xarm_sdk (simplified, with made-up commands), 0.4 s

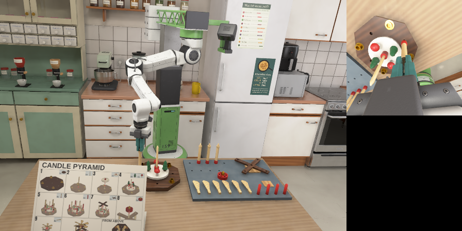R 717 -381 178, 0 0 -100, -54 -84 0, 8. Base. Camera 1909 -623 834, -88 30 -36, 30 95 6
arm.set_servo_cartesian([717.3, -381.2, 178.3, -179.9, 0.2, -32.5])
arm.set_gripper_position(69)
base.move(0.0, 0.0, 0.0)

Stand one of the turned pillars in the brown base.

arm.set_servo_cartesian([716.8, -380.5, 171.9, -179.9, 0.2, -32.5])
arm.set_gripper_position(0)
base.move(-0.1, 0.0, 0.0)
